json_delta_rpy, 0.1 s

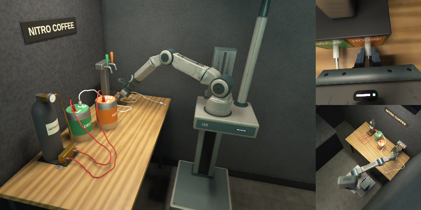R -159 -739 34, 1 -60 -80, -100 -2 0, 14. Base. Camera 1192 -129 738, -87 -18 -45, -23 97 4

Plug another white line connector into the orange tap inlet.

{"arm": {"grip": 0.00}}
